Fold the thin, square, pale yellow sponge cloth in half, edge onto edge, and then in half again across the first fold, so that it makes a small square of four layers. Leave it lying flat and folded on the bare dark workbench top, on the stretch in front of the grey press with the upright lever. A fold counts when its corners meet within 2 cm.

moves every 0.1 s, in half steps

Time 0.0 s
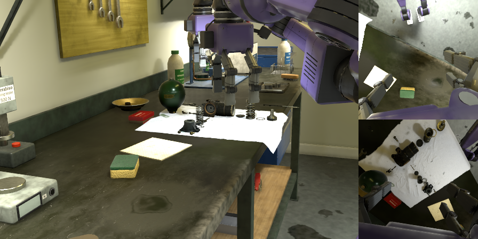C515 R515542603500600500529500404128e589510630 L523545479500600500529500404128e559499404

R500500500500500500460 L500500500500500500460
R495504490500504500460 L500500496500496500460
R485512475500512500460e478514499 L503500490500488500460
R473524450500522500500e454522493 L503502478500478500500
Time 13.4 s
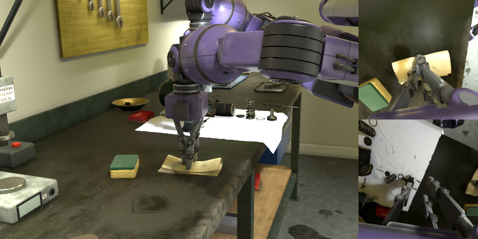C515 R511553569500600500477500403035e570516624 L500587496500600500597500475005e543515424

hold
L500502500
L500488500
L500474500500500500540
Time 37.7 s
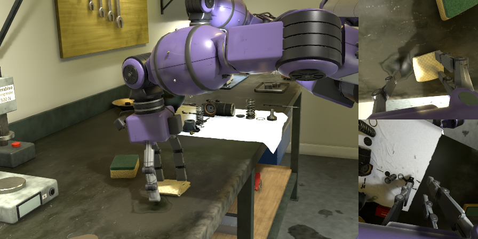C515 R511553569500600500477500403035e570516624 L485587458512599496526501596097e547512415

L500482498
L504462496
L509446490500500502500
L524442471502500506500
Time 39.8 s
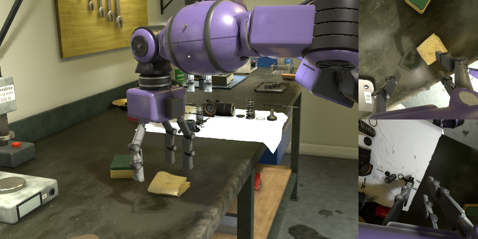C515 R511553569500600500477500403035e570516624 L483575451500600500575500566097e554507406

L435532542498562504500
L454536529500546502500
L473538516500526502500
L488538505500512502500
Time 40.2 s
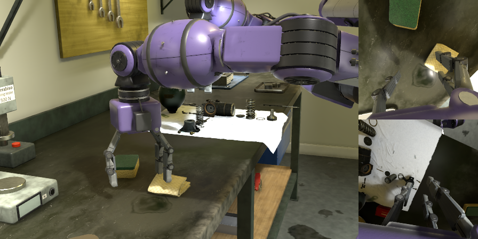C515 R511553569500600500477500403035e570516624 L473582457500600499593501537097e546515417

L496536502
L498530500
L500520500
L500510500
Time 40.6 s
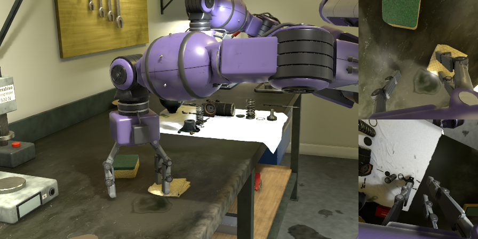C515 R511553569500600500477500403035e570516624 L472588458499600499594501535098e545518417

hold
hold
hold
L500500500
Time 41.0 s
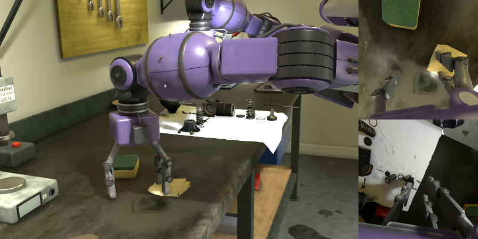C515 R511553569500600500477500403035e570516624 L472588458500600500594500535098e545518417

L500490500
L502470498
L506452494
L521444485
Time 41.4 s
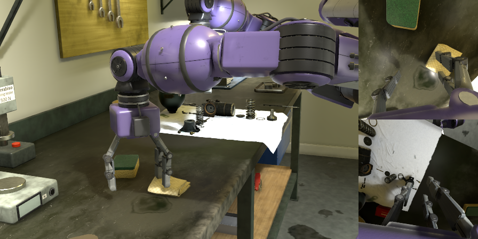C515 R511553569500600500477500403035e570516624 L473582457499600499594501535097e546515416

L538448472
L555450457
L567454450
L571458450e556466433
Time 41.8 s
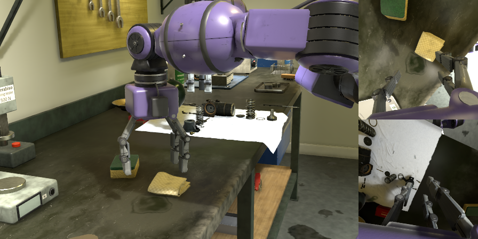C515 R511553569500600500477500403035e570516624 L484572449498600499594502535097e555507404

L565462454502500496500e554470443
L548472465
L532484476
L515494489
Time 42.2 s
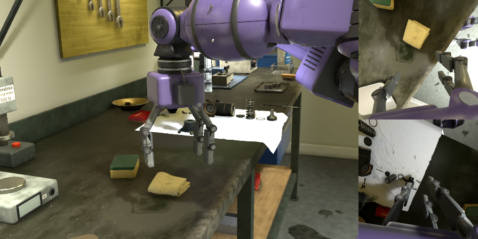C515 R511553569500600500477500403035e570516624 L495565441499600500594501535097e565503394

hold
hold
hold
L500500500
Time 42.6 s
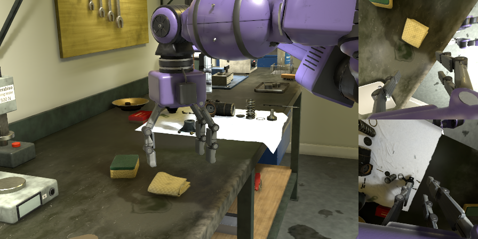C515 R511553569500600500477500403035e570516624 L495565441500600500594500535097e565503394

hold
hold
hold
hold
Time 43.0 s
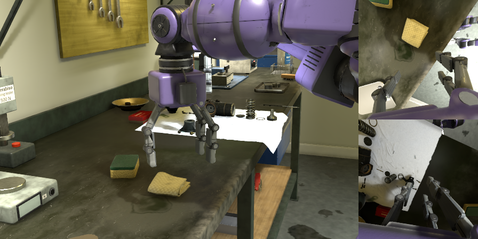C515 R511553569500600500477500403035e570516624 L495565441500600500594500535097e565503394

hold
hold
hold
hold
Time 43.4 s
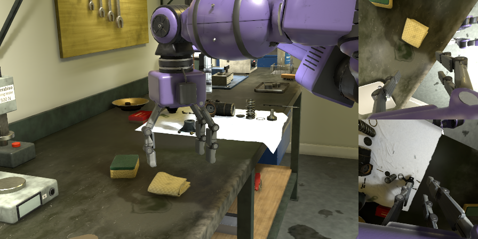C515 R511553569500600500477500403035e570516624 L495565441500600500594500535097e565503394

done
